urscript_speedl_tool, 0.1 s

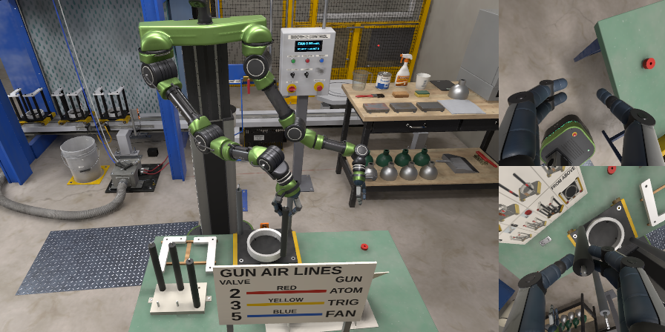R 126 880 977, -1 100 0, -90 -1 43, 18, tips 0 -18 145, 12 17 146, -12 16 146. L 546 1116 1329, 16 94 -29, -42 -20 -89, 43, tips 0 31 145, 12 -30 146, -12 -30 146. Base. Camera 1221, -1 56 83, 100 2 0

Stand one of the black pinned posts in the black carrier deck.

speedl(in_tool([-0.096, -0.082, 0.044, 0.00, 0.01, -0.06]), a=5) # right
rq_move(250) # right
set_thumb([0.000, 0.000, 0.000]) # right
set_index([0.000, 0.000, 0.000]) # right
set_middle([0.000, 0.000, 0.000]) # right
speedl(in_tool([0.000, 0.000, 0.000, 0.00, 0.00, 0.00]), a=5) # left
rq_move(167) # left
set_thumb([0.000, 0.000, 0.000]) # left
set_index([0.000, 0.000, 0.000]) # left
set_middle([0.000, 0.000, 0.000]) # left
set_base([0.000, 0.000, 0.00])
